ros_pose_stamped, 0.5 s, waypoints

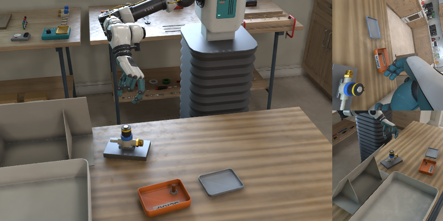R 491 -477 228, 29 -34 -89, 74 68 -2, 57, tips 15 11 124, 24 83 125, 6 83 125, -10 40 66, -21 39 60. Base. Camera 1709 -544 945, -83 14 -54, 17 99 0
pose: {position: {x: 0.4908, y: -0.4770, z: 0.2276}, orientation: {x: 0.389, y: 0.892, z: -0.100, w: 0.209}}
gripper: {position: 0.0571}
thumb: {thumb_x: 0.0149, thumb_y: 0.0108, thumb_z: 0.1242}
index: {index_x: 0.0237, index_y: 0.0829, index_z: 0.1251}
middle: {middle_x: 0.0065, middle_y: 0.0829, middle_z: 0.1253}
ring: {ring_x: -0.0098, ring_y: 0.0402, ring_z: 0.0659}
little: {little_x: -0.0212, little_y: 0.0394, little_z: 0.0598}
base: {forward: 0.0000, left: 0.0000, turn_left: 0.000}

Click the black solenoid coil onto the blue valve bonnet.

pose: {position: {x: 0.4893, y: -0.4753, z: 0.2337}, orientation: {x: 0.389, y: 0.892, z: -0.098, w: 0.208}}
gripper: {position: 0.0577}
index: {index_x: 0.0236, index_y: 0.0829, index_z: 0.1255}
middle: {middle_x: 0.0067, middle_y: 0.0833, middle_z: 0.1251}
ring: {ring_x: -0.0099, ring_y: 0.0409, ring_z: 0.0652}
little: {little_x: -0.0210, little_y: 0.0394, little_z: 0.0598}
base: {forward: 0.0001, left: 0.0000, turn_left: 0.000}
